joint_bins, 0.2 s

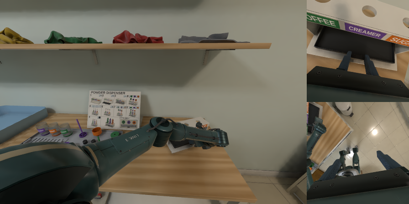R joints 155 38 -125 82 -45 108 -144, 404 -255 497, 0 0 -100, 0 -100 0, 110. L joints 76 -3 -103 44 49 -83 -69, 636 102 42, 40 52 -76, 80 -60 1, 39. Torso joints 415. Base. Head 34 27. Camera 105 52 554, 74 50 -45, 56 -83 0

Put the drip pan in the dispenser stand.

128 128 128 128 128 128 128 255 128 129 128 128 128 129 128 64 128 128 128 128 128 128
